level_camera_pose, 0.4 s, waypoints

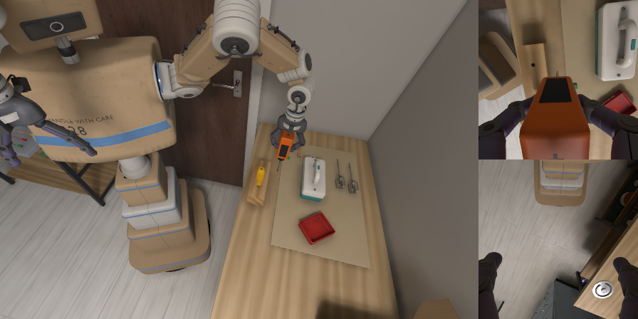R -385 367 292, 0 100 0, 98 0 21, 126, tips 0 -74 146, 0 74 147. L 180 580 518, 0 100 1, 96 1 -28, 35, tips 0 25 145, 0 -27 146. Base. Camera 838, 2 78 62, 100 -3 0
R404592323500600500598500521126t500500500i500500500 L545645380500600501596501472035t500500500i500500500 B500500500

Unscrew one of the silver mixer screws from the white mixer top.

L571644367500600500596500472021t500476490i500535485
